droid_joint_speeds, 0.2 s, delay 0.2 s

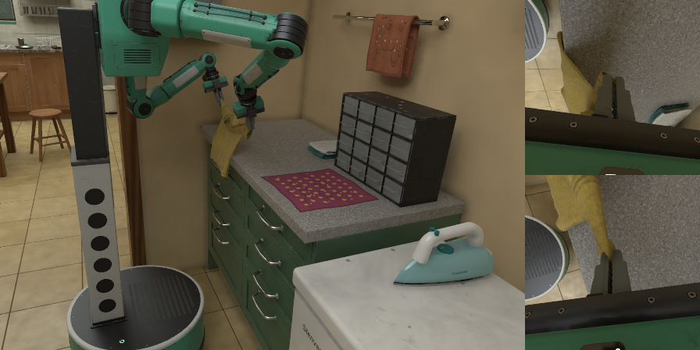R joints 85 35 -122 120 -137 43 19, 475 -68 1058, 27 36 -89, 96 -10 25, 2. L joints 1 10 14 119 30 -108 88, 479 318 1062, 27 -27 -92, 96 0 28, 3. Torso joints 904. Base. Camera -110 -1506 1485, 38 84 -38, 92 -39 5

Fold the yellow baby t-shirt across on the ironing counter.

[0.00, -0.01, 0.00, -0.02, 0.02, -0.01, -0.01, 1.00, 0.01, 0.00, 0.00, -0.02, 0.00, 0.00, 0.00, 0.96, 0.000, 0.000, 0.000, 0.00]
